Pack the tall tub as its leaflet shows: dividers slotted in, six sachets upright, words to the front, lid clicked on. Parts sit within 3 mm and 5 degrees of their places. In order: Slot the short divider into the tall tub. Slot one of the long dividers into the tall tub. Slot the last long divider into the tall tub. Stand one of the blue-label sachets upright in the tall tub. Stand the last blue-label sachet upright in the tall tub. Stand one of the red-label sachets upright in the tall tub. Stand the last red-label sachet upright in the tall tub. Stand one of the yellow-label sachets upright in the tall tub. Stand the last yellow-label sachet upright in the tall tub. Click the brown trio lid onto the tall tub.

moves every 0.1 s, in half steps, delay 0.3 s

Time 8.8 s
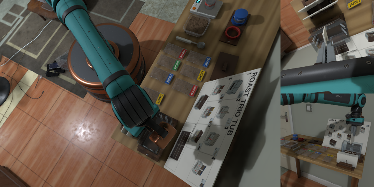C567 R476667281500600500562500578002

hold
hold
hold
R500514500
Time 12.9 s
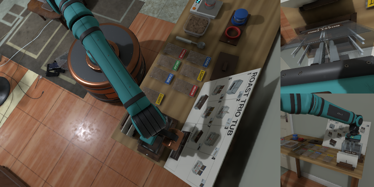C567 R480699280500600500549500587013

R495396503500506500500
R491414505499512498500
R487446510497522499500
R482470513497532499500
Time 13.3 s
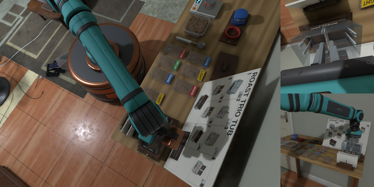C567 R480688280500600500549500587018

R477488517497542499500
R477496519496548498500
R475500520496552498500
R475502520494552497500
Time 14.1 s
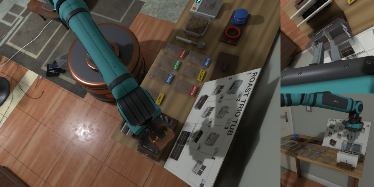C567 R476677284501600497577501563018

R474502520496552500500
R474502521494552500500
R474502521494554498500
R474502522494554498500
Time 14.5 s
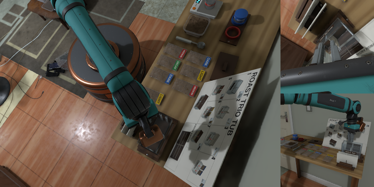C567 R472677287500600494592502539018

R474502520494552499500
R474502521494552499500
R473500521494552500500
R473500523496552498500
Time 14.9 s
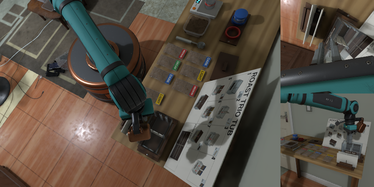C567 R468677290499600492599502510018

R474502521496552498500
R473506521496550499500
R476522519496546499500
R480542515496538499500
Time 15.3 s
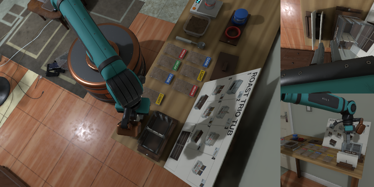C567 R465678293496599489598502482018

R487558510497526499500
R490562507
R494546505500508500500
R495528503
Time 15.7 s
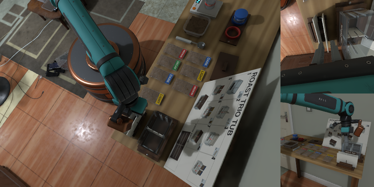C567 R461680296494599488590500457018

hold
R498504501
hold
hold
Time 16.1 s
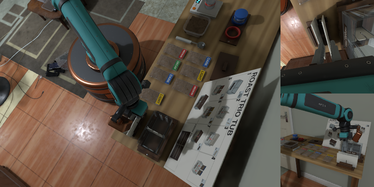C567 R460688297493599488587500451018

R498522501
R496544500
R496560500500498500500
R497560499
R498544501
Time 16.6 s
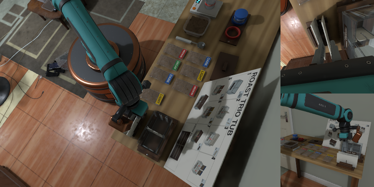C567 R461689297493599488587500451018

hold
hold
R496504502499500498482
hold
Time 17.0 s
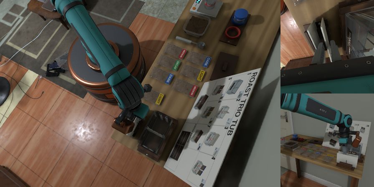C567 R460698297493599488587500452018

hold
hold
hold
hold
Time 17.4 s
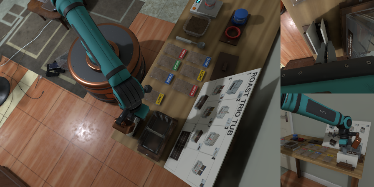C567 R460699297494599488588500452002

R497476499
R497448499
R497408499
R498378501
R502362499
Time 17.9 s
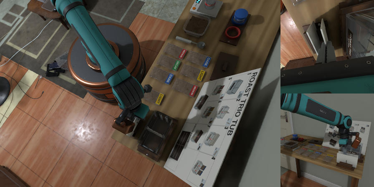C567 R460697297494599488587500452002

R512360493
R538384477
R566416459
R592456440
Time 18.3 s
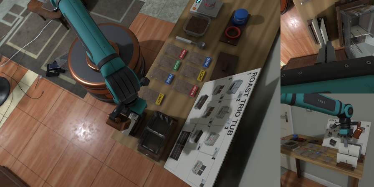C567 R461679297494599488587499452002

R608486431
R602502437
R584506449
R551504467
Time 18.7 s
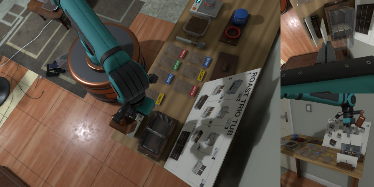C567 R471666290494599488588500452002

R525502484
hold
hold
hold
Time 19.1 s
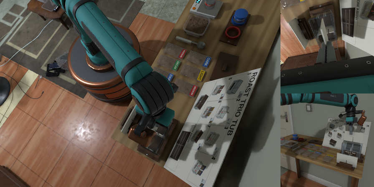C567 R484667282493599488588500452002

hold
R498516501
R497530499501502502500
R497542499
R497548499
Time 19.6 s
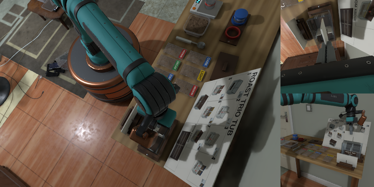C567 R485667282494599488588499452002

R497550502
R497552502
R497552502
R497556502
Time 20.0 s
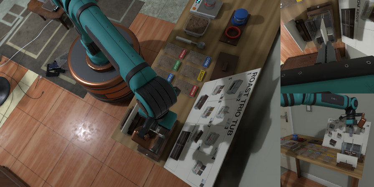C567 R485672282493599488587500451002

R497566502
R497576502
R497578499
R497574499
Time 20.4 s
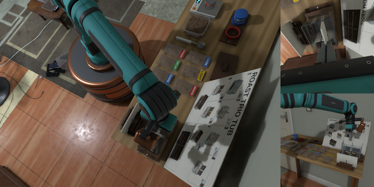C567 R485681282493599488587501451002

R497562499
R497550502
R497532502
hold
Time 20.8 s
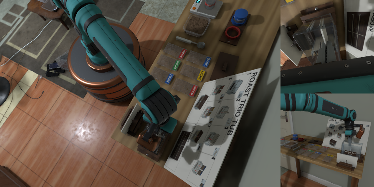C567 R485692282493599488587501451002

hold
hold
R498506501500500500511
hold
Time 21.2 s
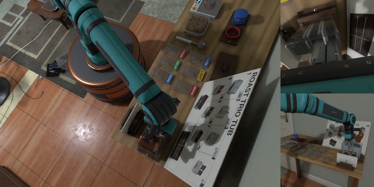C567 R485698282493599488587500451002

hold
hold
hold
hold
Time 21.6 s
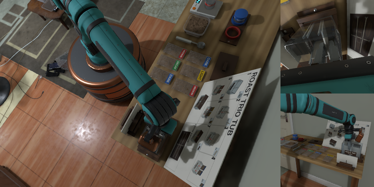C567 R485699282493599488587500451013

hold
R497478499
R497454499
R498418501
R495396503500500500505
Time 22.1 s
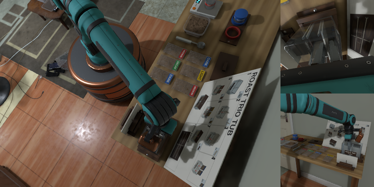C567 R485699282493599488587500451013

R483396510
R463412521
R435444539
R407472555
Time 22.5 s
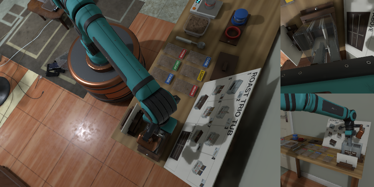C567 R485689282493599488587500451018

R387492568
R378504573
R384526568
R400546559
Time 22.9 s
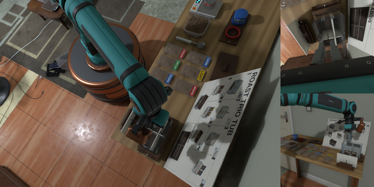C567 R477678286493599488587500451018

R430560542
R457562526
R477546513
hold
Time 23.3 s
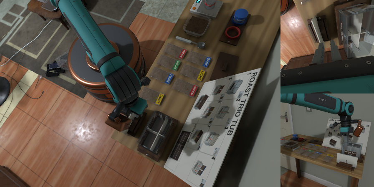C567 R459680297493599488587500451018

hold
hold
hold
hold
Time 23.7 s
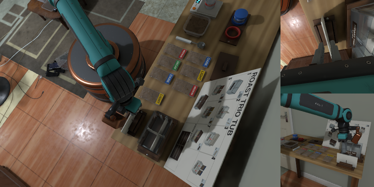C567 R454688300493599488587500451018

R498522501
R498544501
R498560501
R498562501499498498500
R498544501
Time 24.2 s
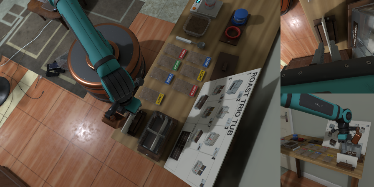C567 R454689300493599488587500451018

R498526501
hold
R497504499500500500482
hold
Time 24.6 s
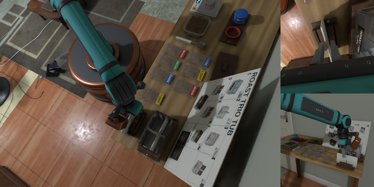C567 R454698300493599488587500451018

hold
hold
hold
hold
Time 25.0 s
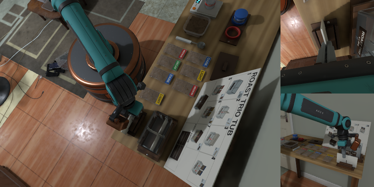C567 R454699300493599488587500452002

R497476502
R497448502
R497408502
R498378501
R503360498
R514358492
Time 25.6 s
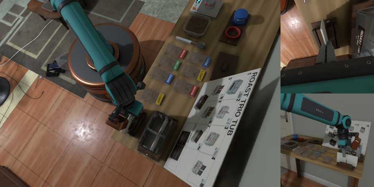C567 R454696300493599488587500451002

R539384476
R570418457
R597458439
R613488431
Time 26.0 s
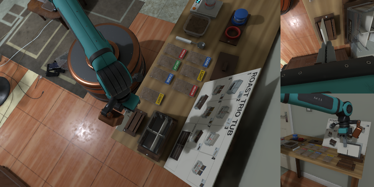C567 R455676300493599488587500452002

R602502436
R584506449
R552504469
R525502484
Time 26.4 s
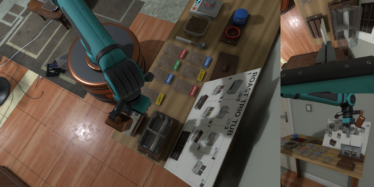C567 R468666292493599488587500451002

hold
hold
hold
hold
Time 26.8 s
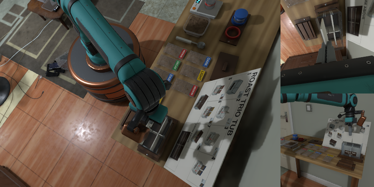C567 R479667285493599488587500451002

R497516499500502500500
R497530499
R497542499
R497548499499502498500
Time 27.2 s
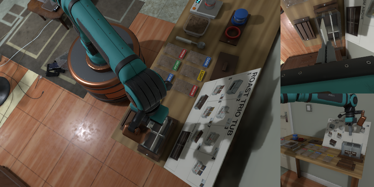C567 R479667285493599488587500451002

R497548499
R496552500
R496552500
R498556501
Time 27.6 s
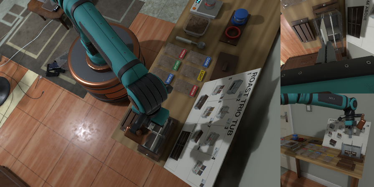C567 R479673285493599488587500451002

R498566501
R498576501
R498580501
R497574499
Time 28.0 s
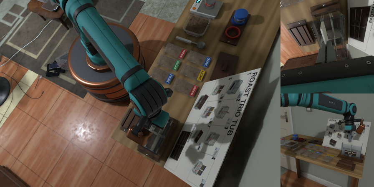C567 R479682285494599488587499450002

R497562499
R497548502
R497530502
R497516502
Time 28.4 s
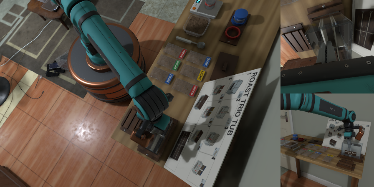C567 R479694285493599488587500450002

hold
hold
R497506499501500502511
hold
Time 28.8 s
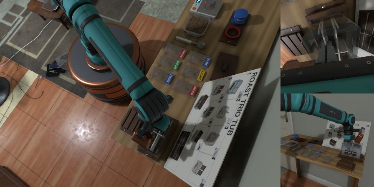C567 R479698285494599488587499450002

hold
hold
hold
hold
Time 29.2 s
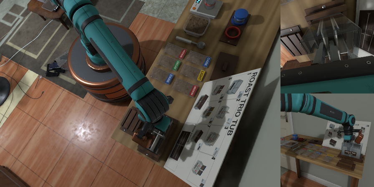C567 R479699284493599488587500450013

hold
R498478501
R497454502
R497418502
R498396504499500498540
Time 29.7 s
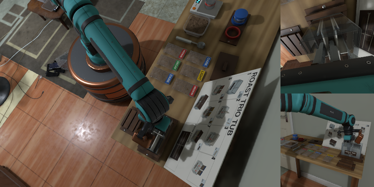C567 R479699284493599488587500450013

R501396513499496498540
R504412528502490499540
R507442544502480499525
R508468557502470499500
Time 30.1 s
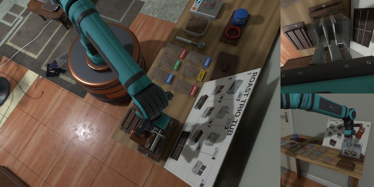C567 R479686285493599488587500450031

R511490569504462498500
R513502576504456498500
R514508578504452499500
R514510582504450499500
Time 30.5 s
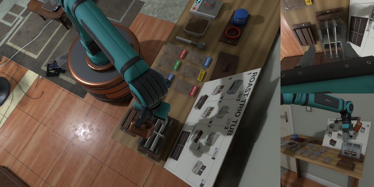C567 R481677292495599488592500460067

R515514583506448500500
R515516581506448499500
R515522581506448499500
R513524580506450500500
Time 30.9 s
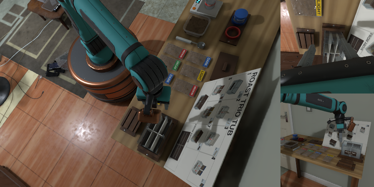C567 R483678304498599489599500485067

R513526580506450500500
R514528578504450500500
R513530577504450501500
R514532578504450501500
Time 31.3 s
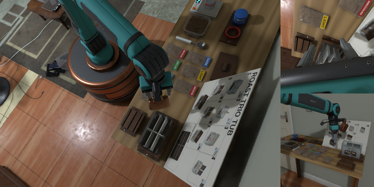C567 R486682316501600492599500514067

R514536576506450502500
R513536576506450502500
R512540572505448503500
R512544571503448502500
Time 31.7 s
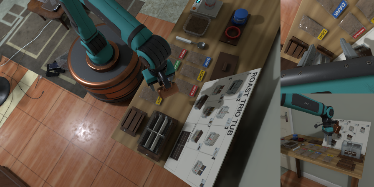C567 R489687330502600495590501543067

R512550565503448502500
R509554560503450502500
R505556548504454501500
R504556535504460501500
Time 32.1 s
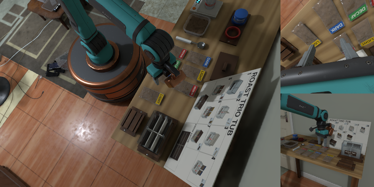C567 R491693340501600497577501564067

R502554524504470502500
R501552514501480502500
R499536508
hold
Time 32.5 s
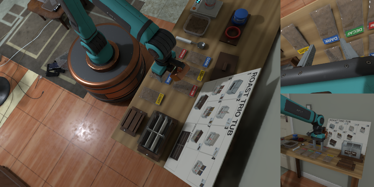C567 R493702347500600499559501581067

R498508504
hold
hold
hold
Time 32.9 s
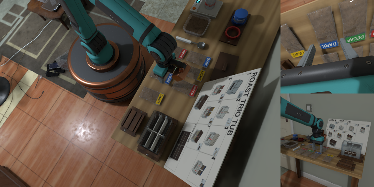C567 R493707348500600499553501585067

R498514501502500499500
R498528501502498499500
R498540501
R497542502
R497530502
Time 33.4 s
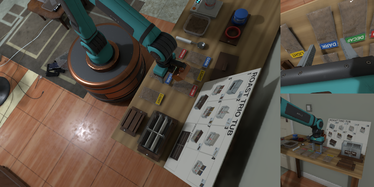C567 R493708349500600499553501585067

hold
R498506501
R498502501500500500481
hold
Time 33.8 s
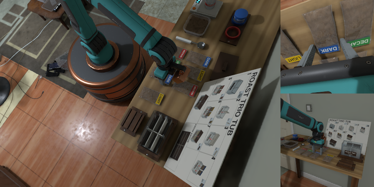C567 R493714349500600500553500585067

hold
R497500499500500500497
hold
hold
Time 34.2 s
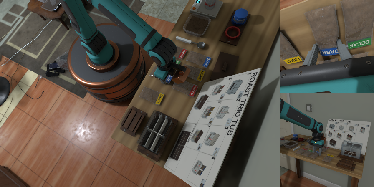C567 R493714349500600500553500585049

hold
R497500502
hold
R497500502500500500503
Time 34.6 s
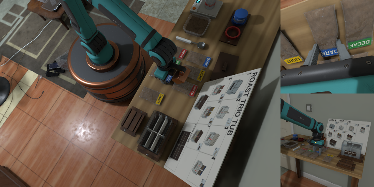C567 R493714349500600500553500585046

hold
hold
R498500501502500499497
hold
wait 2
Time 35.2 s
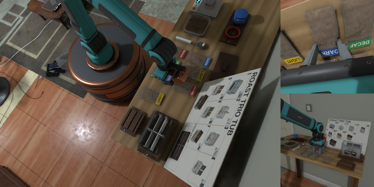C567 R493714349500600500553500585049

R497488499496500493500
R496474500491500485500
R492460503486500478500
R490456506483500473500
